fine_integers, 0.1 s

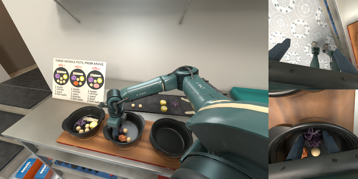R 417 -198 38, 1 0 -100, 64 -77 1, 47. L 508 259 242, 0 0 -100, 0 -100 0, 110. Base. Head -38 35. Camera 99 -54 525, 65 -51 -57, -62 -79 0
41737,-19775,3843,29496,10708,226,4723,50772,25937,24203,31415,1,1,11000,0,0,0,-6649,6094

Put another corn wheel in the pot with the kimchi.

41736,-19780,4263,29495,10722,248,4796,50774,25932,24197,31416,0,-1,11000,7,-13,-1,-6645,6095
